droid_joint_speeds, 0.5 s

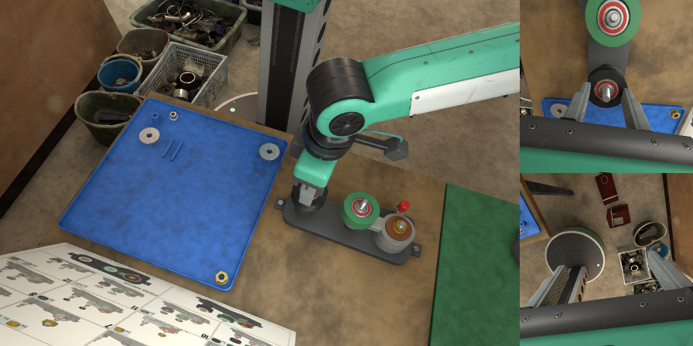R joints 117 76 -84 123 -66 113 -128, 398 -380 1161, 0 0 -100, 0 -100 0, 110. L joints 114 55 -121 118 -84 74 -31, 502 279 942, 0 1 -100, 100 1 0, 44. Torso joints 605. Camera 822 317 1472, -48 -20 -85, -44 89 4

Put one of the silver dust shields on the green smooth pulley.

[0.00, 0.00, 0.00, -0.01, 0.00, 0.01, 0.00, 0.00, 0.17, -0.09, 0.03, 0.14, 0.16, 0.05, 0.43, 0.56, -0.003]
